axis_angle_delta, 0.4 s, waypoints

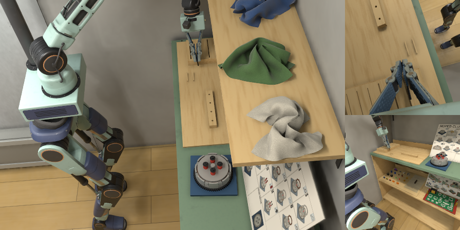R 566 155 938, 2 -35 -94, -99 9 -6, 4. Base. Camera 476 -1106 2109, -2 63 -77, 99 -8 -9

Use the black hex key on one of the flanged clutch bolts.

position: -0.1 -8.2 3.3; rotation: 0.19 -0.33 -0.92 43.2; gripper: 0.0
base: 0.0 0.0 0.0
